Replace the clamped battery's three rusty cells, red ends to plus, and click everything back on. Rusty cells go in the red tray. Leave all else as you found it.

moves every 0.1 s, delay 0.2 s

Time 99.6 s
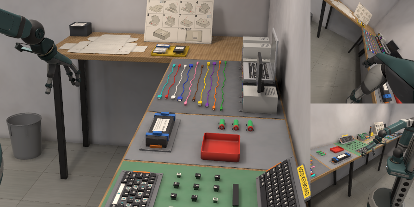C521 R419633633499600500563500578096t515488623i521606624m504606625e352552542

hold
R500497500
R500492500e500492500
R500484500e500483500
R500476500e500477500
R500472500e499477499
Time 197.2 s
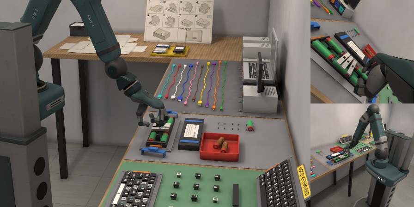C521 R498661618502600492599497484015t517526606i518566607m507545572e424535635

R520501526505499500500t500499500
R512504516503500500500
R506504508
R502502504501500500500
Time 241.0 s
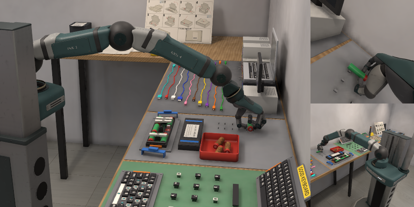C521 R582675639500600508599501484010t517529607i517565609m507545563e471591640

R500500499m500500502
R500500497500500500500t500499500i500501500m500499506
Ri500500499m500498507
Rm500499507
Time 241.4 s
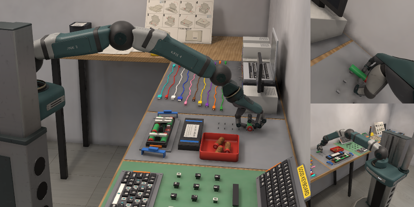C521 R582676640500600508599501485013t517528607i517566609m507544564e471591640

Rt500500499m500500506
Rt501505499i501495500
hold
hold
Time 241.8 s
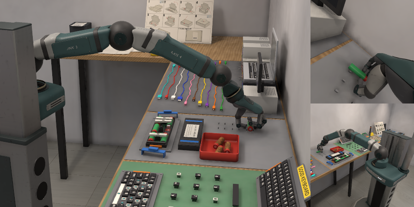C521 R582676639500600508599501485012t517527607i517566608m507543572e471591640

R500500501i500495500
R500500502t500501499i500496498
Rt501510495i502488493m500500498
Rt502518490i504482488m500500497
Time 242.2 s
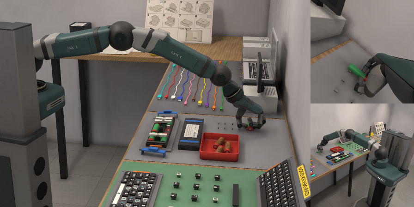C521 R582675640500600508599501485006t518532606i518561608m507543574e471591640

Rt502520488i504480487m500500497
Rt503522487i505478486m500500497
Rm500500497
Rm500500497
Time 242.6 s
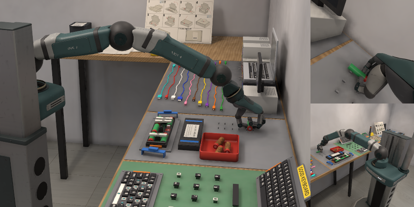C521 R582676640500600508599501485004t518533606i519560607m507543571e471591640

Rt502522486i505478485m500500497
hold
R499499499m500500497
R499495499
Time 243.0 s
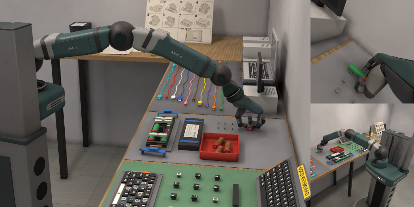C521 R582675640500600508599501485004t518533606i518560608m507543567e471591640

R499490499
R500483500m500501498
R500476500
R497464500498497502500
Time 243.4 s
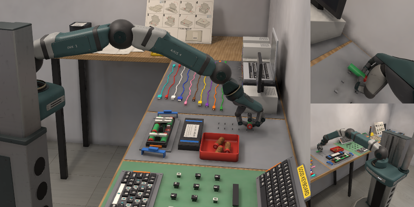C521 R582673640500600508599501485004t518533607i518560608m507543565e470590640

R491457500495492504500
R479461500489483509500
R468472500484473514500
R461483499482466518500
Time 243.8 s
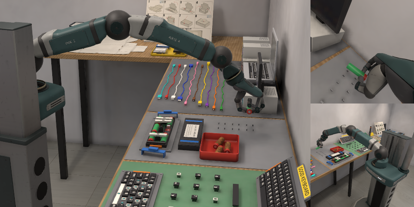C521 R579658640496600503600504492003t518534606i518560608m507544563e468582640

R457490499483462519500
R456493499485460520500
R455494500487458520500
R457495499490458519500
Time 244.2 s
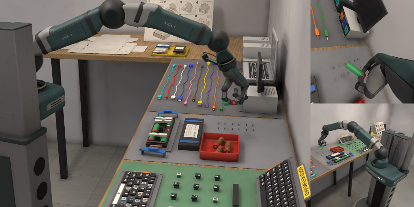C521 R561651638478592469585534540003t518534606i518560608m507544563e463571642

R457496499492457519500
R459497498495457519500
R461499498497457519500
R464501497500458520500
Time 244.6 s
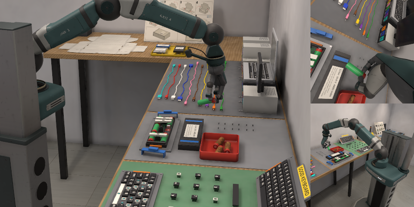C521 R545649636481583447545555570003t518534606i518560608m507544563e460566643

R466501497502458520500
R469503497505458519500
R471504497508459519500
R473505497511460519500
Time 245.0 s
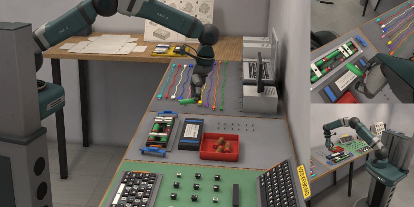C521 R532649635495580440484559580003t518534606i518560608m507544563e458563644

R474505496513461519500
R475505495516462519500
R475505495518464518500
R476505495520467518500
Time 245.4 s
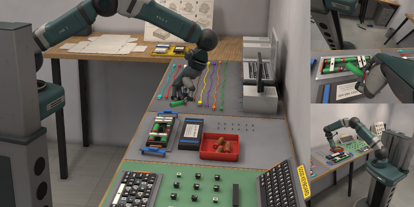C521 R520651633504590457425531558003t518534606i518560608m507544563e458564643

R478506495521470517500
R483511496519476514500
R487517498515483510500
R493519499508491506500
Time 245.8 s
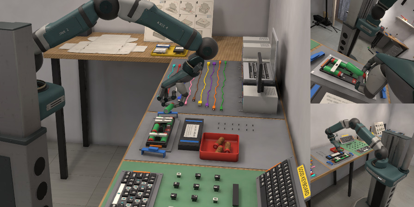C521 R511654632496599485403500525003t518534606i518560608m507544563e460567641

R497517500
R500510500
hold
hold
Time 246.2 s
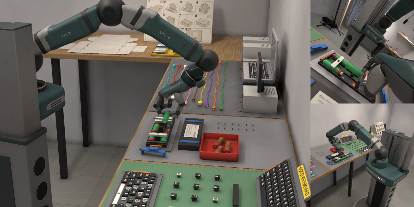C521 R509660632491599492402493517003t518534606i518560608m507544563e462570640

hold
R500506505500499500500
R500512510500498500500
R500514509
R500512503
